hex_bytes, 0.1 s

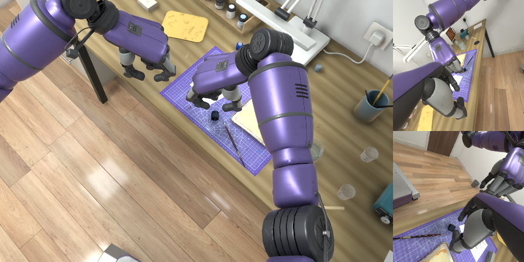R 78 1019 570, 10 99 -2, -98 11 18, 21, tips 29 48 196, 29 115 198, 11 76 130, -17 70 116, -38 68 104. L -141 949 640, 0 100 0, -100 0 9, 11, tips 29 -55 196, 30 -109 198, 11 -76 130, -17 -70 116, -37 -68 105. Camera 1078, 1 90 43, 100 -1 0

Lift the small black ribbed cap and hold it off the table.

7FF80B86A800800800E02800800800800800800800800800800800800800800800800800800800800800EF7800800800800800800800800800800800800800800800
